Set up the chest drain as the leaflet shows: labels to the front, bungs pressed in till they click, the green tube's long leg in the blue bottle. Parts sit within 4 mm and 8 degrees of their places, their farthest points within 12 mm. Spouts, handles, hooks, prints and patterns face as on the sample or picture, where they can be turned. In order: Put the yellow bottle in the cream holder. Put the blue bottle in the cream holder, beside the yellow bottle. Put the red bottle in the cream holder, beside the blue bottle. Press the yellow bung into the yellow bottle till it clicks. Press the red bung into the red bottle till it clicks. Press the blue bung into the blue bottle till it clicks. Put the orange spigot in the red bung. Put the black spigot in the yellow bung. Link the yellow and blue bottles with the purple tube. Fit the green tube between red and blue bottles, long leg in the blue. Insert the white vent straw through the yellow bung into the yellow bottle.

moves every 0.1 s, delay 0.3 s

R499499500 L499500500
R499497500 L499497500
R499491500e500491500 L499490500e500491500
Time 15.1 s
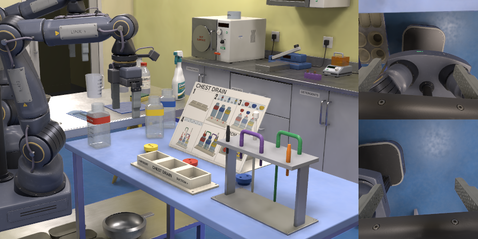C515 R463590594500600500554500416110e386538602 L409570711500600500554500416110e337538726

R499483500e500482500 L499482500e500482500
R499476500e500478500 L499477500e500478500
R499473500e500479500 L499475500e501478500
R499475500e500479500 L499476500e501479500
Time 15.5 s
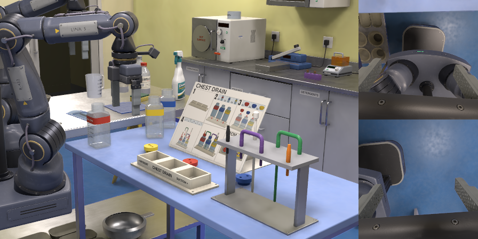C515 R463587594500600500554500416110e386537602 L409567711500600500554500416110e338537726

R499478500e500479500 L499477500e500479500
R499480500e500480500 L499480500e500480500
R499483500e500480500 L499483500e499480500
R499488500e500481500 L499488500e497482501
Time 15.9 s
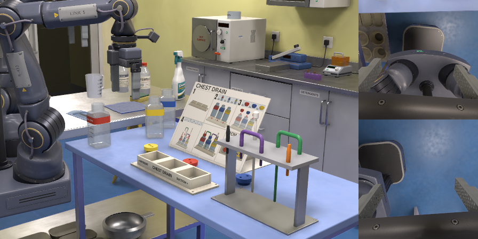C515 R463576594500600500554500416110e386527602 L409556711500600500554500416110e338527726

hold
hold
hold
hold
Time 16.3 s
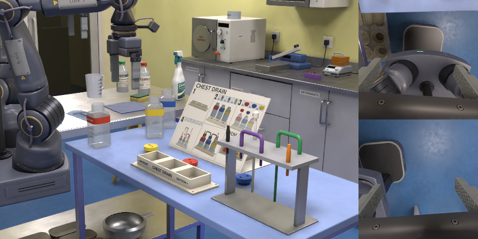C515 R463570594500600500554500416110e386518602 L409550711500600500554500416110e338518726

hold
B502498501
B510491505
B522482511
R504501500 B533473516
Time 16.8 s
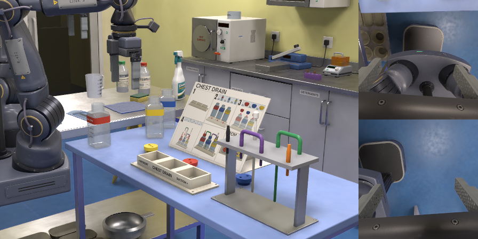C515 R463570594500600500554500416110e386518602 L409550711500600500554500416110e337518726

B541467520
B544464521
B544464521
B539467519
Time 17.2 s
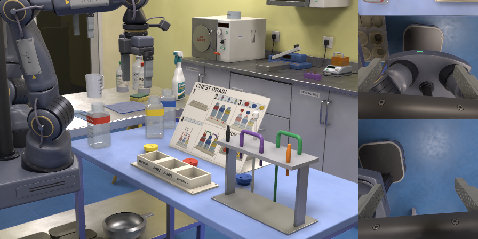C515 R474570596500600500556500417110e398518601 L417550711500600500556500417110e346518724

B530475515
B522482511
hold
hold
